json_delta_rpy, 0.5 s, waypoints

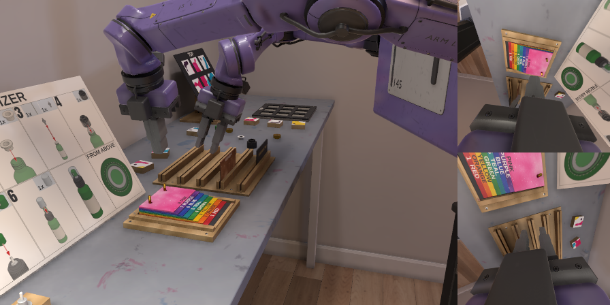R 495 -198 974, 30 -14 -94, 86 -40 33, 25. L 594 -35 1029, -13 -27 -96, 91 -42 0, 0. Base. Camera 554 752 1273, -11 -94 -32, -99 11 -1

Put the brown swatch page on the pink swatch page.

{"right": {"position": {"x": -50.1, "y": -43.1, "z": 0.0}, "rotation": {"roll": 8.2, "pitch": 16.7, "yaw": 1.3}}, "left": {"position": {"x": 0.1, "y": -0.2, "z": -0.4}, "rotation": {"roll": 0.0, "pitch": 0.0, "yaw": -0.1}}}
